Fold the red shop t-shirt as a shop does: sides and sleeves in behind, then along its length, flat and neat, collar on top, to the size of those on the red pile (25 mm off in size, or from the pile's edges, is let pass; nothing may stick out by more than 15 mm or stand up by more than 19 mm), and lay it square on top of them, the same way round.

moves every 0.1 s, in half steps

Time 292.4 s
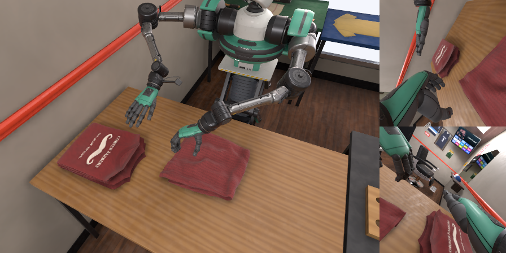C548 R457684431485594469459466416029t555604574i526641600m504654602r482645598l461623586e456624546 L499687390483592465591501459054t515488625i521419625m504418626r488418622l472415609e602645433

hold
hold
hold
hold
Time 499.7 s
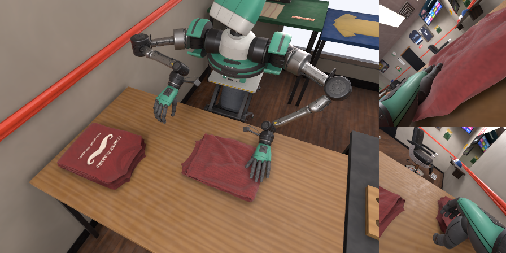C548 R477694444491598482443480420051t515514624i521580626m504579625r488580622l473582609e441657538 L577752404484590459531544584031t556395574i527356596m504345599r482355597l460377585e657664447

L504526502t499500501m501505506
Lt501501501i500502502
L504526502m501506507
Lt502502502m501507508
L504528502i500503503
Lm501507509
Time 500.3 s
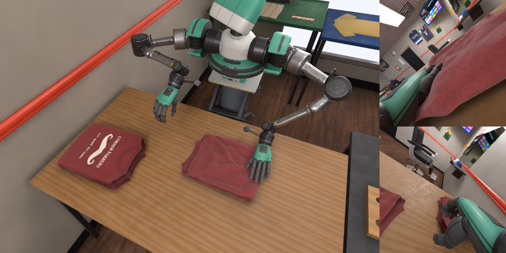C548 R477694444491598482443480420051t515514624i521580626m504579625r488580622l473582609e441657538 L577752404484590459531544584030t555396574i527356596m504345599r482355597l460377585e657664447

Lm501508509
L504526502i500502503
Lm502509509
L504528502t502502502
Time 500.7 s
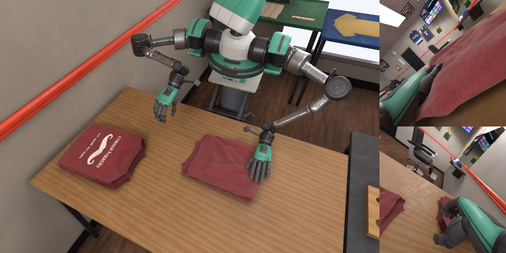C548 R477694444491598482443480420051t515514624i521580626m504579625r488580622l473582609e441657538 L577752404483589458531545584030t555396574i527356597m504345600r482355597l460377585e657664447

hold
Lm501509510
Li500502503
Lm502510510
L501502497500500500500
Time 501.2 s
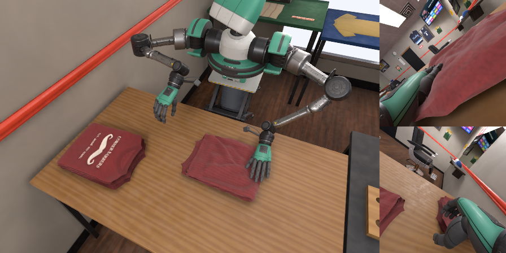C548 R477693444491598482443480420051t515514624i521580626m504579625r488580622l473582609e441657538 L577751404483589458531545584030t555396575i527357598m504346601r482355597l460377585e657664447

L502498499502500496500m502510510
L502494499503500491500i500502501m501509509e507504507
L501478502t500501500
L499462498504500495500t500500499i500499498m501506506e524498522
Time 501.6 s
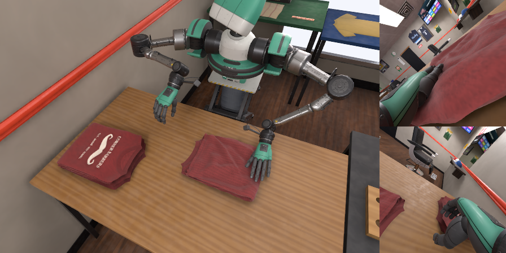C548 R477694443491598482443480420051t515514624i521580626m504579625r488580622l473582609e440657538 L577748404486590460532543584027t556397576i527359600m505353608r482355597l460377585e660664449

L494456492i500498497e524498522
L492462488t499499499i500498498m500497498e514500514
L487478477m499493493
L481490464500502500500m499494493
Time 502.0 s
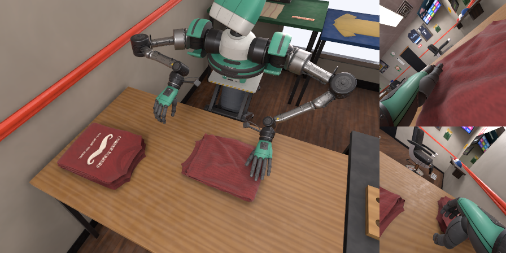C548 R477693443491598482443480420051t515514624i521580626m504579625r488580622l473582609e441657538 L575741400487591460533542585029t555397575i527357597m505350605r482355597l460377585e663664452

L473500448500506500500m499496495
L465500437500510500500
L462500432500510500500
L464498435500508500500
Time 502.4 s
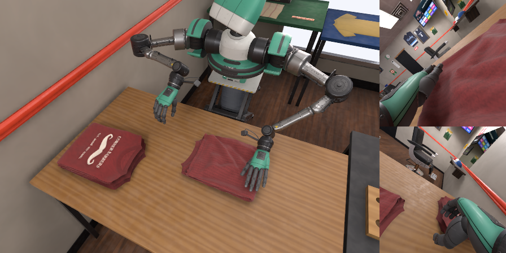C548 R477694443491598482443480420051t515514624i521580626m504579625r488580622l473582609e441657538 L568741387484591462538541583030t555397575i527357597m505347602r482355597l460377585e656664447

L473502448
L480506463498502501500
L489522476e472504483
L493536486e474510486
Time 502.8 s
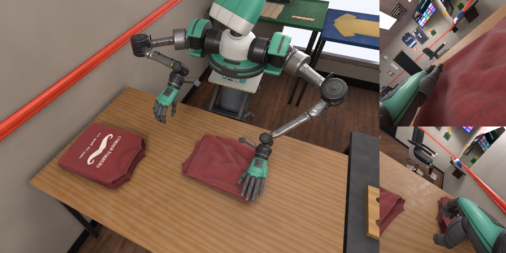C548 R477694443491598482443480420051t515514624i521580626m504579625r488580622l473582609e441657538 L564744380484591462539542582030t555397575i527357597m504347602r482355597l460377585e650665443

L496544491
L497544495
L499532498
hold
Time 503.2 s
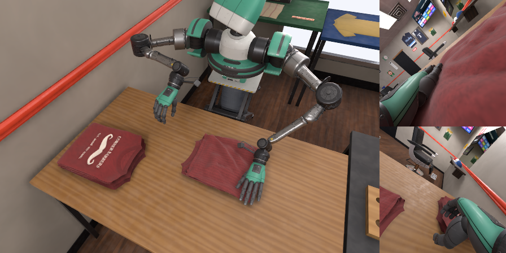C548 R477694444491598482443480420051t515514624i521580626m504579625r488580622l473582609e441657538 L564751379483590461539543582029t555396573i527357597m504347602r483355597l460377585e646668441

Lt501500501
hold
hold
L503510501
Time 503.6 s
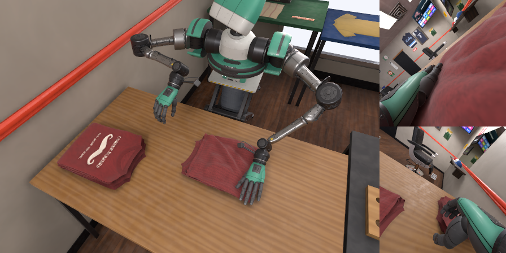C548 R477694444491598482443480420051t515514624i521580626m504579625r488580622l473582609e441657538 L564751379483590461539543582029t555395573i527357597m504347602r483355597l460377585e646669441

L503516501
L503520501t500501502
L503524501
L504526502t501502503
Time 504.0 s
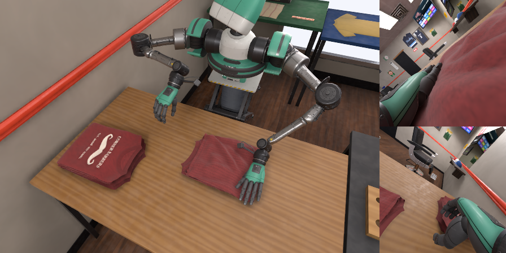C548 R477693444491598482443480420051t515514624i521580626m504579625r488580622l473582609e441657538 L563752379482590460538544581028t555395572i526356596m504347602r483355597l460377585e646669441

L506528501t502503504i501500500
L506530501
L506530501
L507532500503502493500t503504504
L507534500i500501501
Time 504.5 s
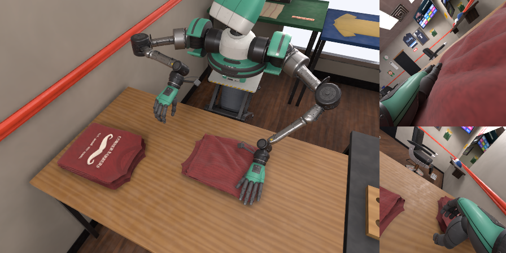C548 R477693444491598482443480420051t515514624i521580626m504579625r488580622l473582609e441657538 L563752379481590460538544581029t555395572i527356596m504347602r483355597l460377585e646670441

Lt503504505
Lt502504506r499500501
Li500501501
Lt502504506
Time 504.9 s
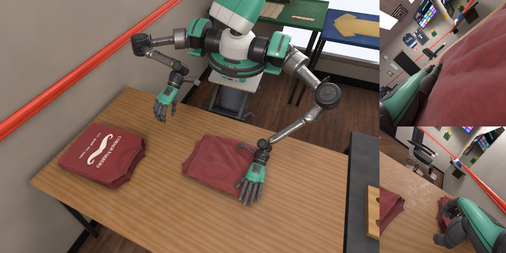C548 R477693444491598482443480420051t515514624i521580626m504579625r488580622l473582609e441657538 L563751379481590461539544581029t555395573i527357597m504347602r481354597l460377585e646670441

Lt503504505
Lt503505505i501500501r501501501
Lt504505506r501501500
Lt504505505
L507534503t504505505i500501501
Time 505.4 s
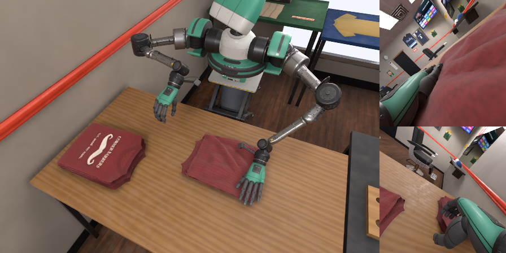C548 R477693444491598482443480420051t515514624i521580626m504579625r488580622l473582609e441657538 L563751379480590461538544581030t555396574i527356596m504347602r482356598l460377585e646670441

Lt504505505i500501502
hold
Li499501501
Li499500499
L505530504
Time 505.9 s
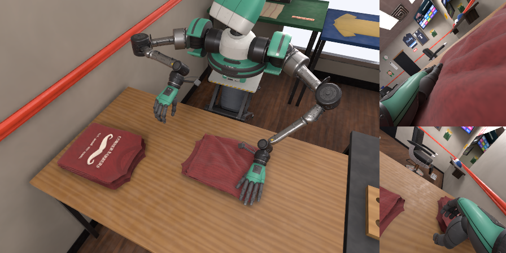C548 R477693444491598482443480420051t515514624i521580626m504579625r488580622l473582609e441657538 L563751378480590460538544581030t556396574i528356596m504347602r482355597l460377585e646670441

L505518504t503505506i498499499
L505502504
L505484504i499499498
L505468504502500492500i499500499
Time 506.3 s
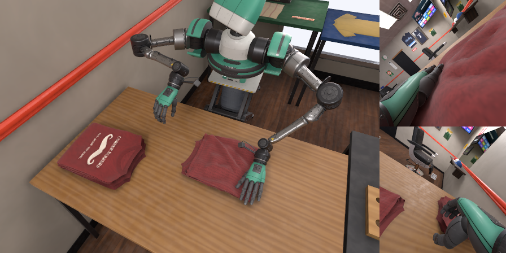C548 R477694443491598482443480420051t515514624i521580626m504579625r488580622l473582609e441657538 L564750379482591462539542582033t557399577i526355596m504347602r482355597l460377585e648668442

L504454502t501502502i500500499
L504444499t500500499i501499498
L506442498t498496496i501499498e520470508
L511444498499502498500t498496496
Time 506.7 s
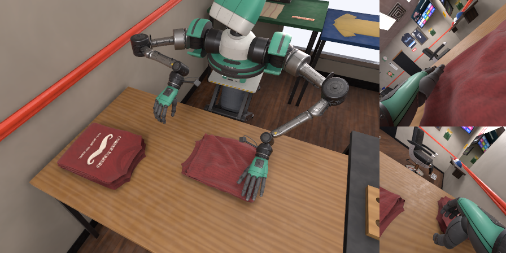C548 R477693443491598482443480420051t515514624i521580626m504579625r488580622l473582609e441657538 L565739379484591462540541582032t558399578i526358599m504347602r482355597l460377585e652663443

L519444497499506498500t498497497
L531444492502510499500
L541446490502514499500t499499499
L550448489500518500500
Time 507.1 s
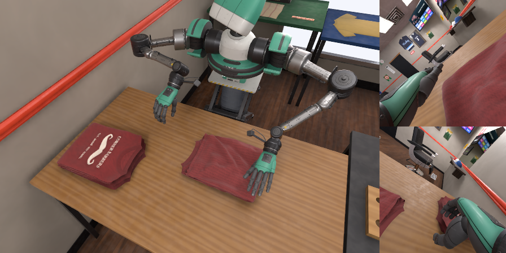C548 R477693443491598482443480420051t515514624i521580626m504579625r488580622l473582609e441657538 L571727378483591463546541579029t556396575i526359600m504347602r482355597l460377585e660659449

L555450485500522500500
L555452485502524499500
L549458487502522499500e533500538
L540464488502520499500t501500500
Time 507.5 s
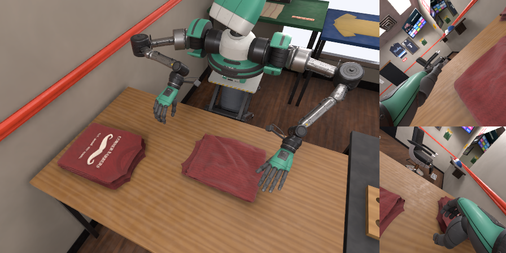C548 R477694443491598482443480420051t515514624i521580626m504579625r488580622l473582609e441657538 L581717375477591466558541571028t556396574i526359600m504347602r482355597l460377585e669657459

L537470487501520497500
L534468487497520492500t501500500
L534470490497520488500t499500500
L535472491497524485500t499500500
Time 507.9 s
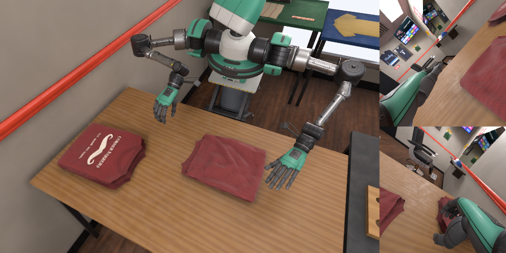C548 R477694443491598482443480420051t515514624i521580626m504579625r488580622l473582609e441657538 L589711372477592468569539561029t556396574i526359600m504347602r482355597l460377585e672657463

L535472491497528481500t499500500
L532472491496528479500
L529476490494526480500
L528480491495524482500
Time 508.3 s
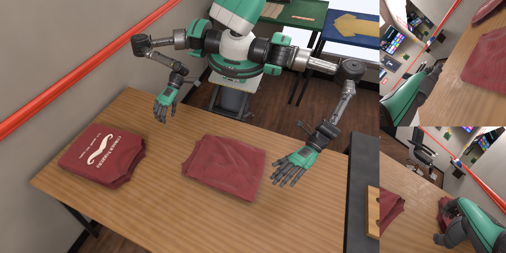C548 R477694443491598482443480420051t515514624i521580626m504579625r488580622l473582609e441657538 L596705370484594469584530546029t555396574i526359600m504347602r482355597l460377585e672656463

L523484492496520483500
L514490496498512489500
hold
L500500500499500498500
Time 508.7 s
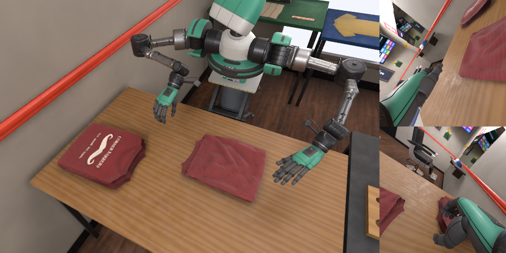C548 R477694443491598482443480420051t515514624i521580626m504579625r488580622l473582609e441657538 L600703369488594468590524537029t555396574i526359600m504347602r482355597l460377585e671655462

hold
hold
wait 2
L501502502
hold
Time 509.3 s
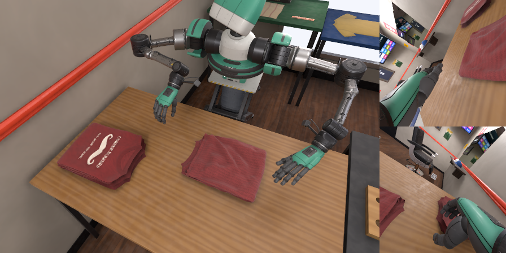C548 R477694443491598482443480420051t515514624i521580626m504579625r488580622l473582609e441657538 L600703369489594468590523537029t555396574i526359600m504347602r482355597l460377585e671656462

hold
L502500499
hold
hold
Lt503502501i500499499
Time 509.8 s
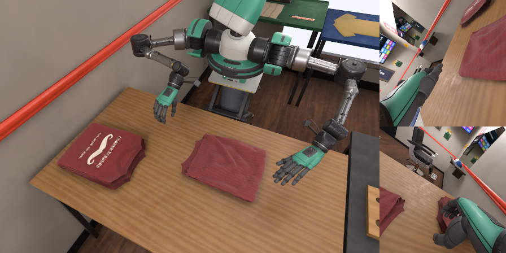C548 R477694443491598482443480420051t515514624i521580626m504579625r488580622l473582609e441657538 L600703369489594468590523537029t555396574i526359600m504347602r482355597l460377585e671656462

Lt519519511i499507507m500506506r500502503l500500501
Lt521547530i497520517m500521517r502509510l502503504
Lt499575543i495531521m499528518r503522517l505507509
Lt456588539i496523514m500536515r504526517l509513513
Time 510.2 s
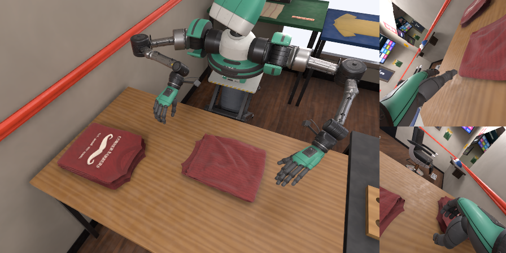C548 R477694443491598482443480420051t515514624i521580626m504579625r488580622l473582609e441657538 L600703369489594468590523537054t576441604i523378616m504367618r484366608l462380589e671656462

Lt446569520i498516508m500526508r503525513l510515513
Lt460540503m500516503r502515507l506510508
Lt483518497r501509503l503505504
Lt490507498
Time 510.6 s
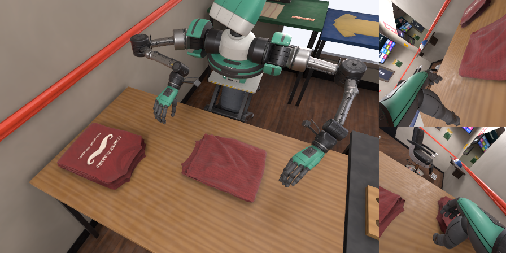C548 R477694443491598482443480420051t515514624i521580626m504579625r488580622l473582609e441657538 L600703369489594468590523537096t522510624i521394624m504393625r487391621l471394601e671656462

Lt493503499l501501501 B500502496
B499508486
L500500500 B497516470
B496524455
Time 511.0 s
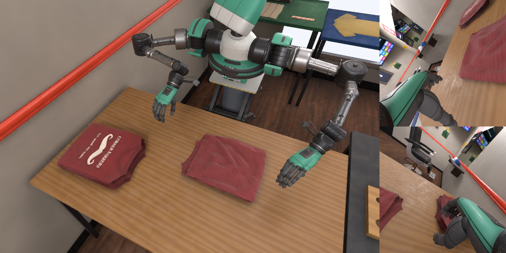C548 R475694446490598482440480423051t515514624i521580626m504579625r488580622l473582609e443657542 L595703367488594468591523533096t515512623i521394624m504394625r487393621l472396602e671656457

R504498499500500500500 B496530442
B496535433
B496538427
B496539426
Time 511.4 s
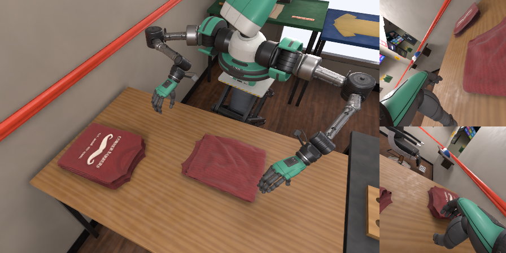C548 R473694460487598484426480435051t515514624i521580626m504579625r488580622l473582609e459657560 L576703360482594471596523516096t515512623i521394624m504394625r487393621l472396602e667656434

B496538429
B496534436
B496528445
R498500501 B497521458
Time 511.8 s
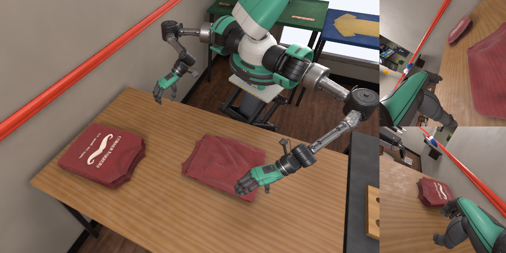C548 R473694474484598487416480450051t515514624i521580626m504579625r488580622l473582609e478657575 L555704356477594475597524497096t515512623i521394624m504394625r487393621l472396602e658656412

B498514473
hold
hold
hold
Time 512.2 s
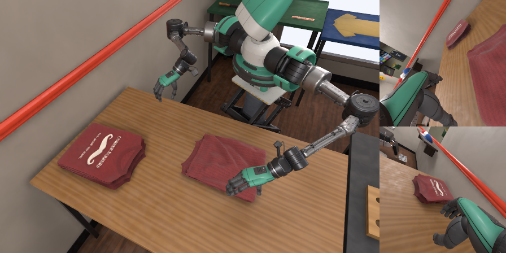C548 R473694478484598488413480454051t515514624i521580626m504579625r488580622l473582609e483657578 L550704356476594476597523493096t515512623i521394624m504394625r487393621l472396602e655656407

hold
hold
hold
hold
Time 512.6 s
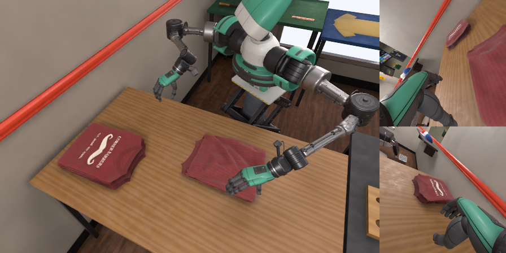C548 R473694478484598488413480454051t515514624i521580626m504579625r488580622l473582609e483657578 L550704356476594476597523493096t515512623i521394624m504394625r487393621l472396602e655656407

hold
R502500499 L498498504t500499500m500501500r500502500l500501500
R512502492499504498500 L491500511499502498500t500494501i500506501m500507500r500507500l500505503
R523504485498510497500 L483500521495504496500t500489501i500511501m500512500r500512500l500508504
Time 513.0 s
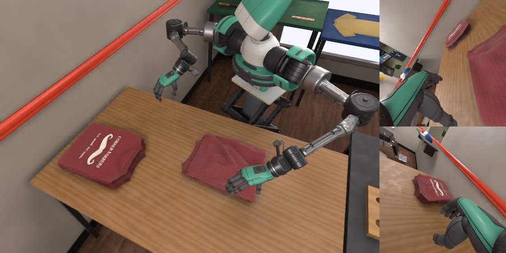C548 R474694477484598488413480455051t515514624i521580626m504579625r488580622l473582609e483658577 L549703357476594476597523492096t515510623i521396625m504396625r487396621l472399604e655655407

R532504479495514496500 L475500528494506494500t500485501i500512500m500513500r500513500l500510505
R535506477494516494500 L470500534494506494500t500487500i500512500m500513500r500513500l500509504
R540508474494516494500 L468502538494506494500t500488500i500512500m500512500r500513500l501510502
R543512471496518493500 L464504540494506494500t500498500i500502500m500503500r500506500l500504501
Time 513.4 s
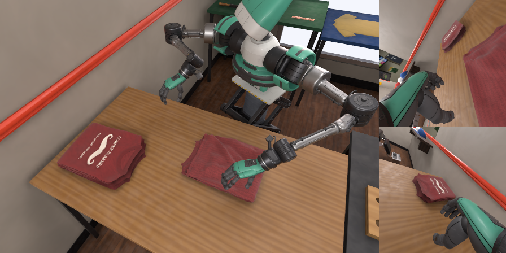C548 R481695472486598486408482466051t515514624i521580626m504579625r488580622l473582609e481659568 L543704364479594473597518487065t515493624i521413625m504413625r488414621l472412609e652654406

R547514469494520492500e496504433 L463504541494508494500t500489500i500506500m500502500r500505500l500505500
R548516468494522492500 L459504544493508493500t500498500i500503500m500502500l500501500
R550516467494522494500 L457506543493508493500t500496500i500505500m500505500r500503500l500503500
R552518466494522494500 L455506544496510493500t500499500i500503500m500505500
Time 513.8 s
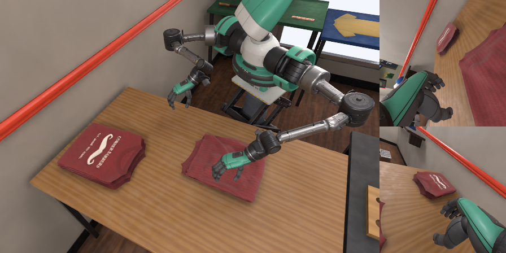C548 R491699466489598484403486481051t515514624i521580626m504579625r488580622l473582609e481661553 L535705373482593469597513481056t515488624i521418625m504417625r488419621l472416610e646651403

R552520466493524493500e511496426 L455508544496510493500t500488499i500506500m500502500
R552522466494524492500e515476425 L454510543494508494500t500499500i500501500m500501500
R552522466496524493500e520468425 L453510541495508496500m500501500
R551524469496524493500e524470427 L454510540497510495500
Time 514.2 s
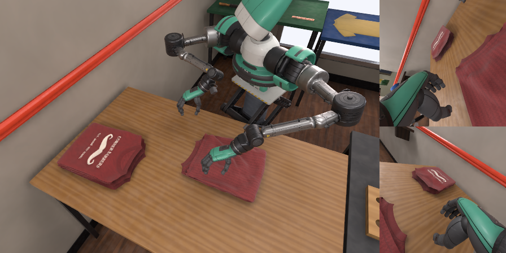C548 R502703458491598481400490499051t515514624i521580626m504579625r488580622l473582609e484658537 L525707381484593467596508475049t515484624i521421625m504420625r488419621l472417610e636648401

R551524469494524494500e527470429 L455512537497510495500
R548524468495524496500e531472431 L454514535498508497500
R547524469497522495500e535482436 L454516533499508498500
R544526473497522495500e535502441 L458518530499508498500
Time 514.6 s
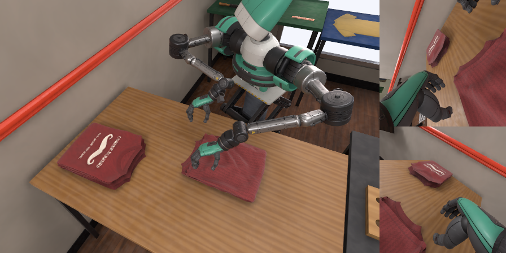C548 R512709452490597480402494517051t515514624i521580626m504579625r488580622l473582609e491653523 L515710389485593467595504468051t515486624i521420625m504420625r488419621l472417610e625645400

R543528474495520496500e532518450 L460520526497508499500
R539530476495520496500 L462526525498508497500
R536526478497518495500 L464524522499506498500
R533526481498516497500 L467524522499506498500
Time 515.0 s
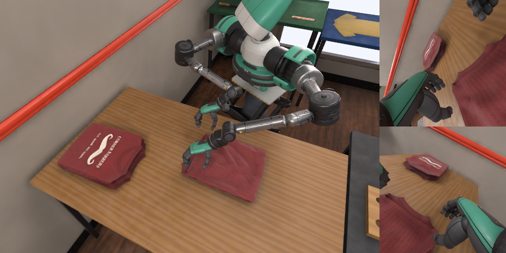C548 R520715447490597479405497531051t515514624i521580626m504579625r488580622l473582609e498657513 L507715394485593466593502463051t515486624i521420625m504420625r488419621l472417610e615645400

R528522484498514497500 L471520517
R524520486498512497500 L476518514500504500500
R513510491499508498500 L487510509
R505504497
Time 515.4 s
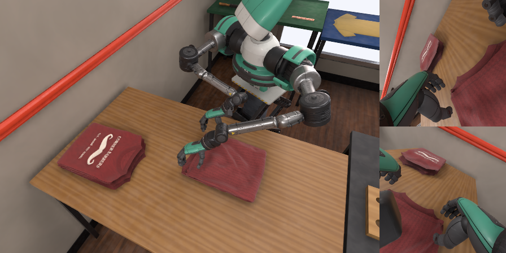C548 R525719444490597479408499539051t515514624i521580626m504579625r488580622l473582609e502662508 L502719396485593467592501461051t515486624i521420625m504420625r488419621l472417610e609647401

hold
hold
hold
hold
R497502502t500502500i500499500r500497500l500497500 L496502501t500499500i500501500m500501500r500501500l500501500
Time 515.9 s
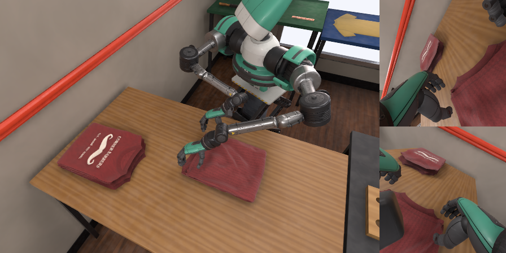C548 R525719444490597478408499539051t515514624i521580626m504579625r488580622l473582609e502662508 L502719396484593467592501461051t515486624i521420625m504420625r488419621l472417610e610647401

R493504504t501508500i500496500m500498500 L492504503
R490508507t500503500i500498500r500498500l500499500 L489508505
R487510506t500505500i500497500m500498500r500499500l500499500 L487510506
R487512506t500498500i500499500 L487512506
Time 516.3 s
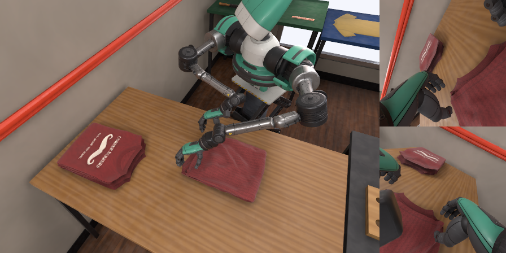C548 R523721445490597478408499540043t515520624i521577626m504577625r488578622l473579609e501662509 L499721397484593467592501461049t515485624i521421625m504421625r488420621l472418610e607647401

R490514507t500498500m500499500 L487512506
R493514504 L490514507
R493516504 L492516506
R495516503e498500501 L496516501
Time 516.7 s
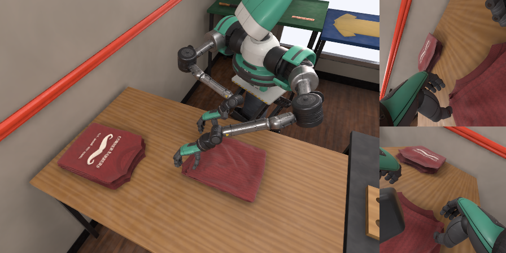C548 R521724446490597478408499539044t515517624i521576626m504577625r488577622l473579609e500664511 L497724398484593467592501461049t515485624i521421625m504421625r488420621l472418610e604649401

R498516501 L498516501
R500516500 L500516500
R501516502 L501518502
R501516502 L501518502
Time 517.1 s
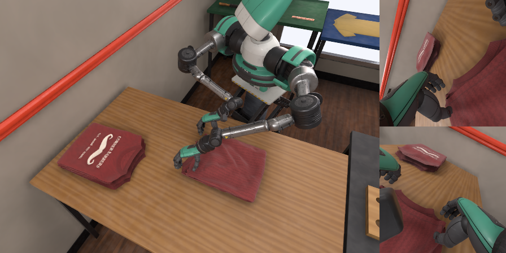C548 R521728446490597478408499540044t515517624i521576626m504577625r488577622l473579609e500664511 L497728398484593467592501461049t515485624i521421625m504421625r488420621l472418610e603650401

R502514499 L500516500
R500512500 L500512500
R500510500 L500510500
R500506500 L500506500
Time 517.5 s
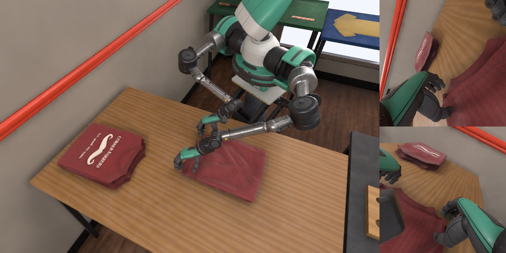C548 R521730446490597478408499540045t515517624i521576626m504577625r488577622l473579609e500666510 L497730398484593467592501461049t515485624i521421625m504421625r488420621l472418610e602652401

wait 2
R501500502
R501504502 L501502502
R500506500 L501506502
R500506500 L500508500
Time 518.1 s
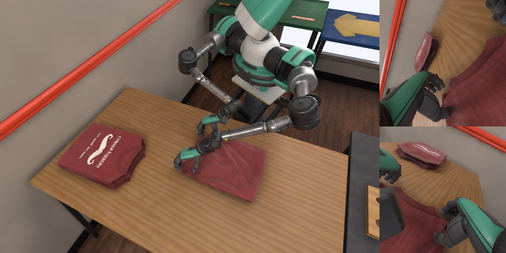C548 R521731446490597478408499540045t515517624i521576626m504577625r488577622l473579609e501667510 L497731398484593467592501461049t515485624i521421625m504421625r488420621l472418610e602652401

R500506500 L500508500
R500506500 L500508500
R500506500 L500508500
R500504500 L500508500
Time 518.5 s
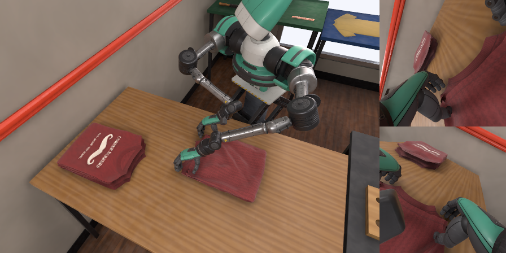C548 R521732446490597478408499540045t515517624i521576626m504577625r488577622l473579609e501667510 L497733398484593466592501461049t515485624i521421625m504421625r488420621l472418610e602653402

R500504500
R500504500 L500506500
R500504500
R500504500 L500508500t502500500
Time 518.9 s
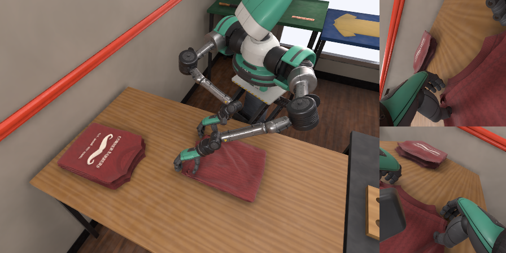C548 R521733446490597478408500540044t516517624i521576626m504577625r488577622l473579609e501668510 L497733399485593466592501461049t514485624i521421625m504421625r488420621l472418610e601653402

hold
R499504498
R499506498t499499500
hold
Lt503500501
hold
Rt498499501 Lt504500501
L501508497
L501508497500500500500
